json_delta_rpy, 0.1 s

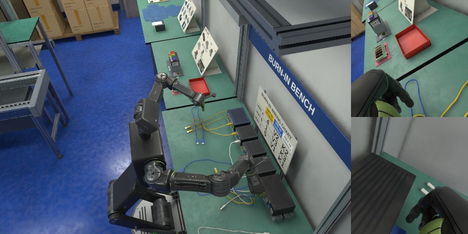R 595 -280 96, 24 -1 -97, 3 -100 2, 17, tips 14 24 124, 15 69 125, 6 44 71, -10 40 62, -21 39 56. L 430 402 172, 17 1 -99, 0 -100 -1, 11, tips 15 -28 125, 15 -66 125, 6 -43 74, -10 -40 66, -21 -39 60. Base. Camera 103 -976 1498, 7 71 -70, 98 -17 -8

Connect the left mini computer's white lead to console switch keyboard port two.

{"right": {"position": {"x": -8.8, "y": 0.7, "z": 7.1}, "rotation": {"roll": 0.0, "pitch": 0.2, "yaw": -6.8}, "grip": 0.16, "ring": {"ring_x": 0.1, "ring_y": -0.2, "ring_z": 1.3}, "little": {"little_x": 0.1, "little_y": 1.0, "little_z": 1.0}}}
